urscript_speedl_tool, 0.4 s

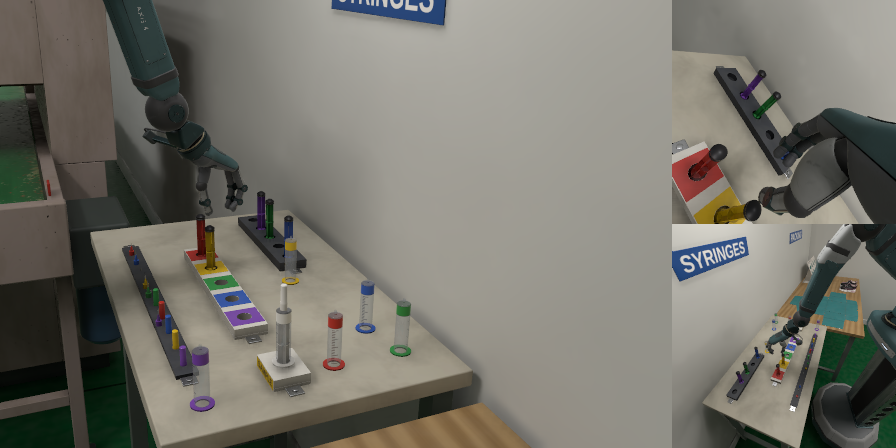R -219 452 1315, 2 100 -2, 73 0 68, 36, tips 15 21 124, 24 72 125, 6 72 125. Base. Camera 597, 1 34 94, 100 -3 0

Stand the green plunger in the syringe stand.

speedl(in_tool([0.071, 0.215, -0.003, 0.01, 0.04, -0.08]), a=5)
rq_move(160)
set_thumb([0.000, 0.000, 0.000])
set_index([0.000, -0.003, 0.000])
set_middle([0.000, 0.000, 0.000])
set_base([0.000, 0.000, 0.000])
